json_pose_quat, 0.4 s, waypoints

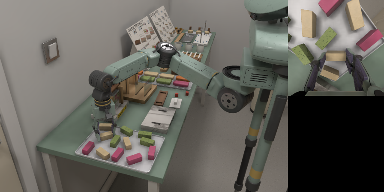R 715 210 30, 0 1 -100, 73 68 0, 55. Base. Camera 287 972 694, 28 -83 -49, -95 -32 0
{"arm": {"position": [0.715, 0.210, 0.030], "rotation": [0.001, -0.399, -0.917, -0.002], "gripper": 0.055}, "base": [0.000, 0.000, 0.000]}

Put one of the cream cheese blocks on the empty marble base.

{"arm": {"position": [0.710, 0.202, 0.055], "rotation": [0.001, -0.411, -0.912, -0.002], "gripper": 0.053}}
